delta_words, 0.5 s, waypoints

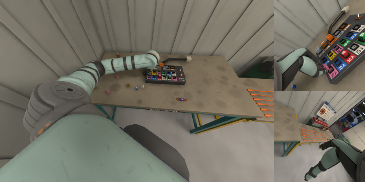R 583 198 -63, 0 100 0, 87 0 50, 81, tips 13 -10 103, 18 89 104, 3 90 105. L 83 480 485, 0 100 0, -9 0 -100, 3, tips 13 -26 104, 14 -45 106, 6 -37 54. Base. Camera 575, -2 83 55, 100 2 0

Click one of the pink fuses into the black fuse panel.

R right 1 L down 22 away 4 tipaway 1 ccw 2 close 3t502487496i503513495m500500501 B500500500
